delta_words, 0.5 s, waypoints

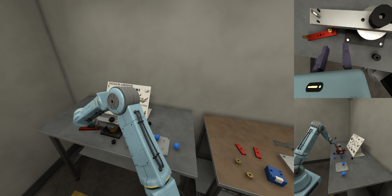R -344 540 595, -2 78 63, 100 1 2, 36. Base. Camera 664, 0 50 87, 100 0 0

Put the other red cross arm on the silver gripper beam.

R left 150 down 66 away 23 tipaway 4 ccw 11 tipright 1
